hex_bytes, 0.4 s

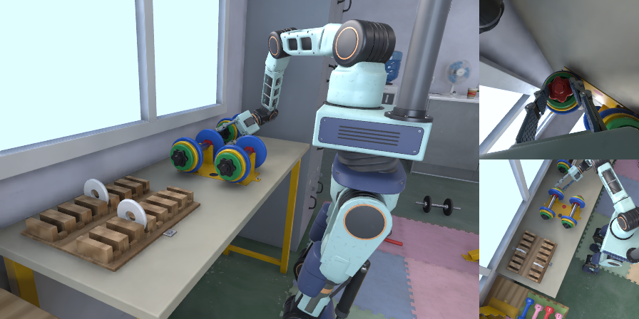R -71 310 1169, -75 36 -56, 57 78 -25, 51. Base. Camera 377, 2 31 95, 100 -5 0

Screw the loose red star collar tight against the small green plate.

7F97F37FB682801A25BF6800800800
